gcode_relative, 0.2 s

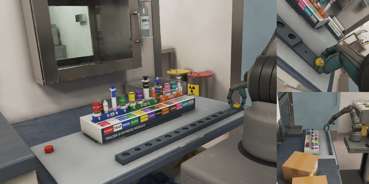R 372 -386 813, 0 0 -100, 100 -1 0, 27, tips 13 19 105, 20 59 105, 5 59 105. Base. Camera -151 530 1145, 77 -59 -25, -62 -78 -7

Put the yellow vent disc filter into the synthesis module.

G91 G1 X0.0 Y0.0 Z0.0 A0.0 B0.0 C0.0 S9.7
M100 (thumb) 0.1 4.1 0.0
M100 (index) 0.0 -2.9 0.0
M100 (middle) 0.0 -2.9 0.1
